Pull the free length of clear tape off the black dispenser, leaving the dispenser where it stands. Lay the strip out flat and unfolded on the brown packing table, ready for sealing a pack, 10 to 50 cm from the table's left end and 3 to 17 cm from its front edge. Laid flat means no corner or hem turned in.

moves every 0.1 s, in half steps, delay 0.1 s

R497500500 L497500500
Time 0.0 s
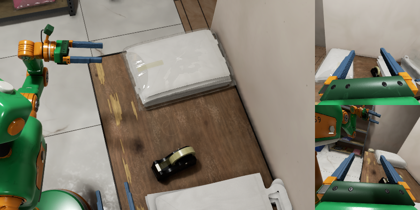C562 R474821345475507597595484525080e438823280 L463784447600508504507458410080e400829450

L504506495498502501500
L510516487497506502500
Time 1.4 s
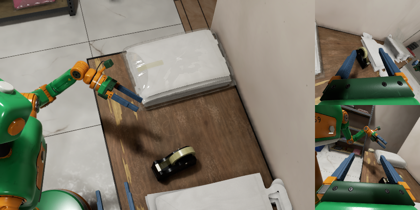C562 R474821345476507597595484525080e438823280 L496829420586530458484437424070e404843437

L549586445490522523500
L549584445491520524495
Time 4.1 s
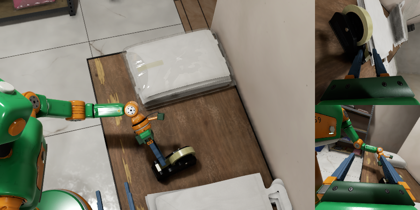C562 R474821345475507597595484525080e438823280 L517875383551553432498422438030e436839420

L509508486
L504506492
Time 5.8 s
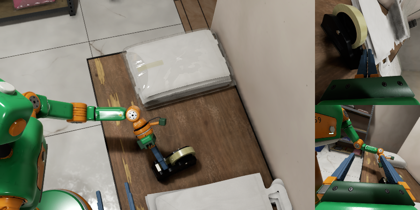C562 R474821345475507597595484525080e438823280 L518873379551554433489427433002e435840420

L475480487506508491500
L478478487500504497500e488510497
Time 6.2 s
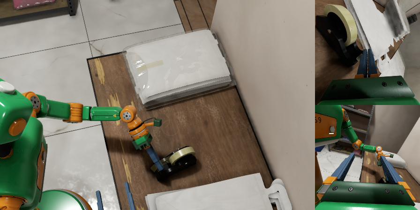C562 R474821345475507597595484525080e438823280 L513868377551553432486427433002e432842420

L496458501484486519500
L502456506481484524500
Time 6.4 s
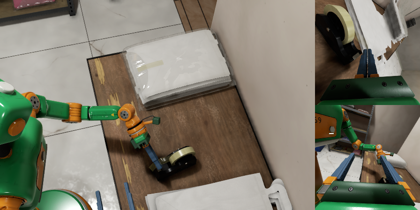C562 R474821345475507597595484525080e438823280 L513864377551553432494424436002e432842421

L510448513478482524500
L517438520478480524500
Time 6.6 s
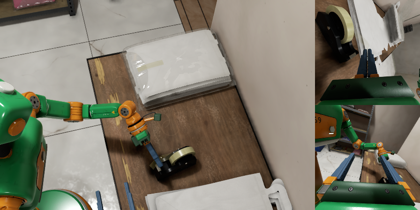C562 R474821345475507597595484525080e438823280 L514859378551553432506419442002e434840421

L519438526477482522500
L518442527478482521500
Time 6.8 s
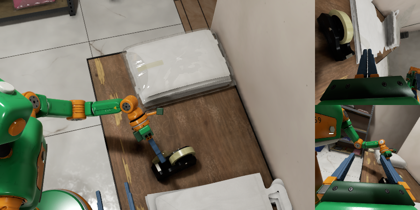C562 R474821345475507597595484525080e438823280 L516854380551552432514416447002e436839422

L512456523484486515500
L508472517490492510500
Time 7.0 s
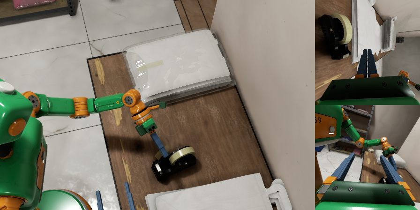C562 R474821345475507597595484525080e438823280 L518847383552551431525414455002e439835423

L503488510494496505500
L500496503498498501500
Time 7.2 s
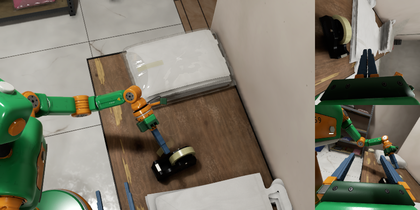C562 R474821345475507597595484525080e438823280 L519846384552550431527414458002e440834423

hold
hold
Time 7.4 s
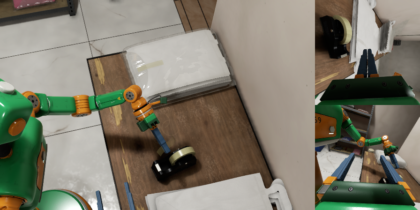C562 R474821345475507597595484525080e438823280 L519846384552550431527413458002e440834423

hold
hold
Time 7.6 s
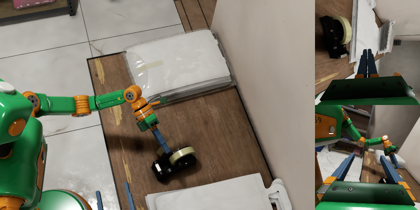C562 R474821345475507597595484525080e438823280 L519846384552550431527413458002e440834423

hold
hold
L490504513500498500500
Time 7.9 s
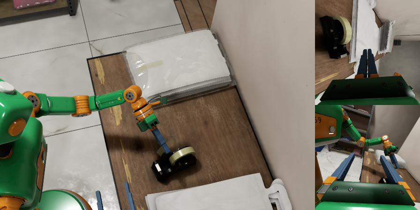C562 R474821345475507597595484525080e438823280 L519846384552550431527413458002e440834423

L478508527499494498500
L460514550499490498500e456528521
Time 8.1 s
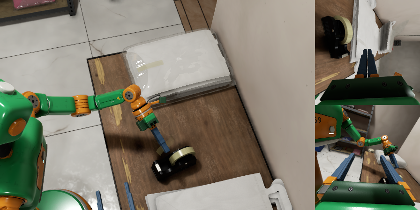C562 R474821345475507597595484525080e438823280 L517847387554550432528413459002e438836425

L446520571499486498500e439532526
L438526584499484498500
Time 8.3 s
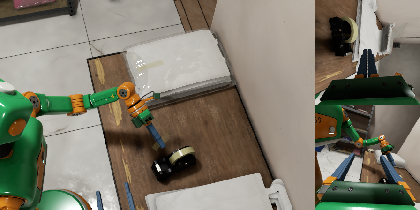C562 R474821345475507597595484525080e438823280 L512848394558549434529413461002e431839428

L438528590499482498500
L439530589499480498500
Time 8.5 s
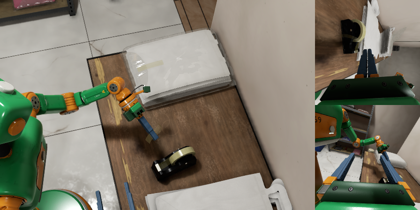C562 R474821345475507597595484525080e438823280 L506851403562548438531412463002e422842431

L440532590499478498500
L442534589498474497500
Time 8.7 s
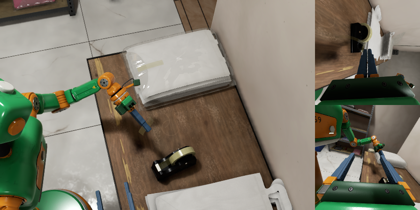C562 R474821345475507597595484525080e438823280 L500854413567546443532411467002e414844433

L444538592498472497500e427516493
L449544591499470496500e437514483
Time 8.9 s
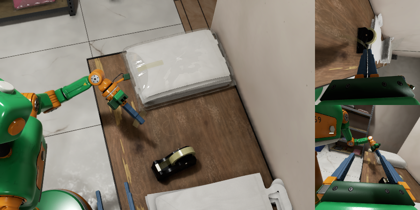C562 R474821345475507597595484526080e438823280 L494858422574544449534411471002e405846432

L453548591498466497500e445514477
L466550581498462497500e456512468
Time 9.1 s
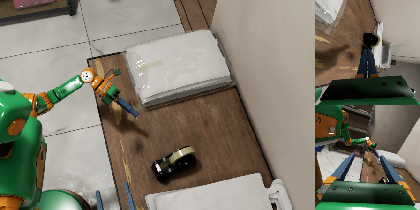C562 R474821345475507597595484525080e438823280 L489863431580543457535410476002e399847430

L477552570498460497500e469514463
L491552554498460497500e485516456
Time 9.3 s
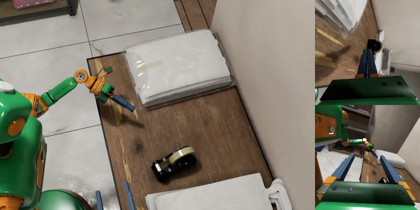C562 R474821345475507597595484525080e438823280 L487868439585541468537409482002e396848426

L500554540496464495500
L498554514496474498500
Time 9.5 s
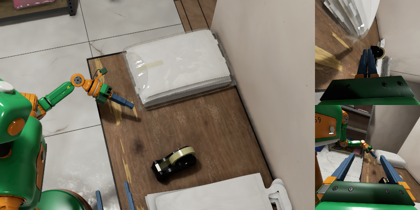C562 R474821345475507597595484525080e439823280 L486872442589540476537408486002e395849424

L488556494496486501500
L481556484492494503500
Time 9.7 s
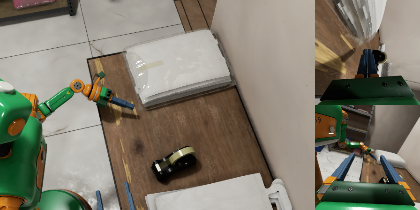C562 R474821345475507597595484525080e439823280 L486879442591539483538408491002e394851418

L481552484486494505500
L483540488477490510500
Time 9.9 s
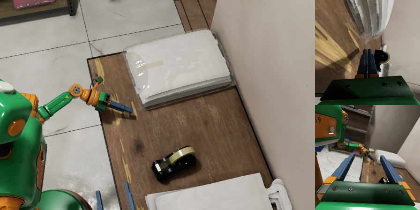C562 R474821345475507597595484525080e438823280 L484885441591539483539408496002e394852416

L486526491470488510500
L491512494467486510500
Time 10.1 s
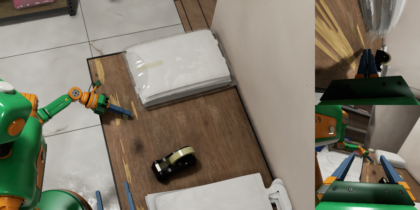C562 R474821345475507597595484525080e438823280 L483887440590541483542409504002e394852415

L493502498468484511500
L497498500467484513500
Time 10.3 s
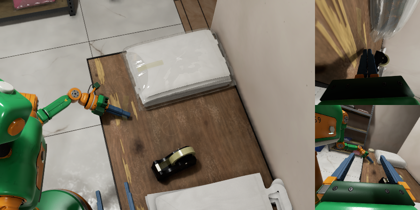C562 R474821345475507597595484525080e438823280 L482888439589543484545413520002e393852414

L497498500467484513500
L497500500468484511500
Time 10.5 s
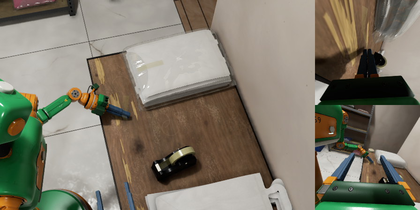C562 R474821345475507597595484525080e438823280 L482888439588544484547417530002e393852414

L494500499468484511500
L496498498467484510500
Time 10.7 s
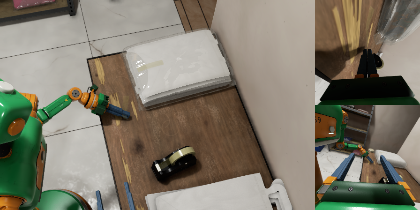C562 R474821345475507597595484525080e438823280 L481888439587546484548425545002e393852414

L497498500468484511500e510502493
L497500500468482511500
